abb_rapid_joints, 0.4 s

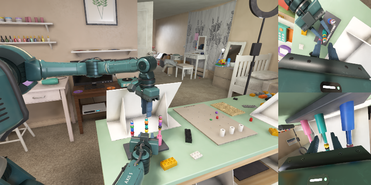R joints 51 15 -80 72 -36 9 -92, 540 131 82, 39 89 -22, -92 40 0, 40. L joints 82 26 -75 78 81 -99 67, 539 133 198, 0 -1 -100, -29 96 -1, 24. Torso joints 399. Base. Camera 359 -414 504, 24 91 -35, 96 -26 -1
T_ROB_R: MoveAbsJ [50.7,15.0,-80.0,71.6,-35.8,9.0,-91.9], vmax, fine, tool0;
T_ROB_R: g_MoveTo 39.8;
T_ROB_L: MoveAbsJ [82.3,26.5,-75.5,78.4,81.1,-99.0,67.1], vmax, fine, tool0;
T_ROB_L: g_MoveTo 24.0;
Set_torso [398.9];
Set_base [0.0,0.0,0.0];

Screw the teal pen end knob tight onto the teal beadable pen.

T_ROB_R: MoveAbsJ [50.9,15.3,-80.2,72.0,-35.7,8.8,-91.7], vmax, fine, tool0;
T_ROB_L: MoveAbsJ [80.0,26.9,-76.1,78.8,79.5,-96.9,66.9], vmax, fine, tool0;
Set_base [0.2,-0.1,0.0];
